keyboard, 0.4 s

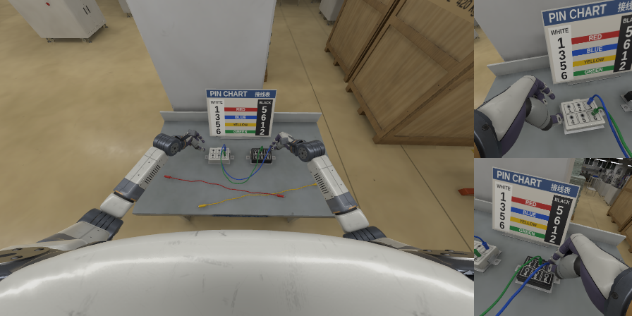R 170 622 453, -47 87 13, 8 -10 99, 0, tips 13 38 125, 17 52 126, 6 44 69, -10 41 61, -21 40 55. L -171 636 475, 48 87 8, 16 0 -99, 22, tips 15 -21 124, 15 -72 125, 7 -44 74, -10 -40 66, -21 -39 60. Base. Head 0 58. Camera 750, 0 85 53, 100 0 0

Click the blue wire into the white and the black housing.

R> a3 f21 k3 e4 j11 L> a11 f4 s2 i1 l4 x1
